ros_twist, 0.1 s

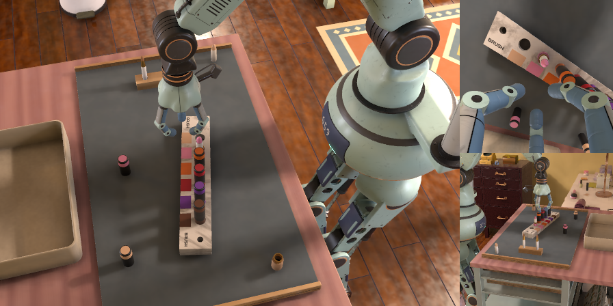R 471 -2 144, -1 0 -100, 18 98 0, 34, tips 0 -25 147, 22 13 147, -22 13 147. Base. Camera 596 783 1073, -18 -58 -79, -96 27 2

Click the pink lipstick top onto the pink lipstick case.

twist: {linear: {x: 0.232, y: -0.013, z: -0.051}, angular: {x: 0.00, y: 0.00, z: 0.00}}
gripper: {position: 0.035}
thumb: {thumb_x: 0.000, thumb_y: 0.000, thumb_z: 0.000}
index: {index_x: 0.000, index_y: 0.000, index_z: 0.000}
middle: {middle_x: 0.000, middle_y: 0.000, middle_z: 0.000}
cmd_vel: {linear: {x: 0.000, y: 0.000}, angular: {z: 0.00}}
